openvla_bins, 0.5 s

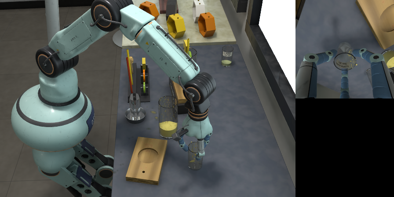R 158 169 1210, 4 79 61, -16 -60 78, 45, tips 0 -30 146, 26 15 146, -27 15 146. Base. Camera 997, -4 -77 -63

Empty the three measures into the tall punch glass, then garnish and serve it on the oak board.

130 142 135 134 128 128 54 128 123 130 135 131 131 123 131 131 128 128 128
